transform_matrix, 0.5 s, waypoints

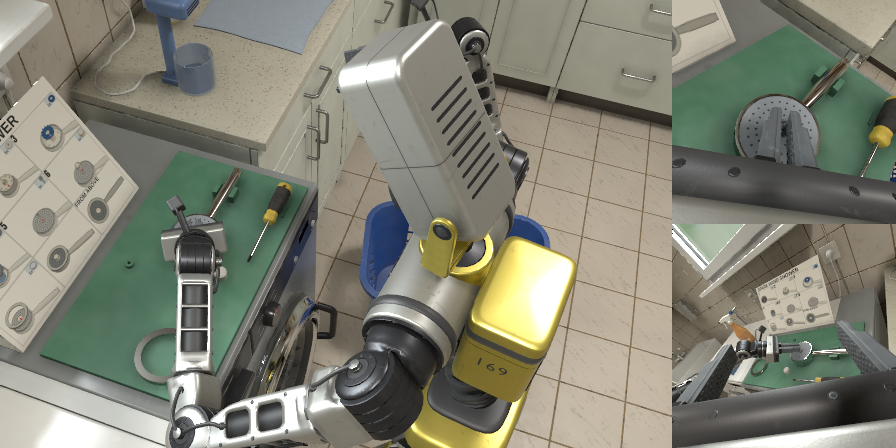R 347 -315 1194, 75 64 -15, 56 -75 -35, 110. L 545 -35 922, 53 -63 -57, -76 -65 0, 8. Base. Camera -57 604 1996, 26 -57 -78, -89 -46 3
right matrix: 0.339 0.563 0.754 0.347 -0.180 -0.748 0.639 -0.315 0.923 -0.353 -0.152 1.194; gripper: 0.110
left matrix: 0.366 -0.763 0.533 0.545 -0.431 -0.647 -0.629 -0.035 0.825 0.001 -0.566 0.922; gripper: 0.008
base: 0.000 0.000 0.000

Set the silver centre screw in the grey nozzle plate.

right matrix: 0.340 0.562 0.754 0.348 -0.180 -0.748 0.639 -0.316 0.923 -0.353 -0.153 1.194
left matrix: 0.371 -0.762 0.531 0.546 -0.425 -0.647 -0.633 -0.035 0.826 0.009 -0.564 0.920; gripper: 0.020
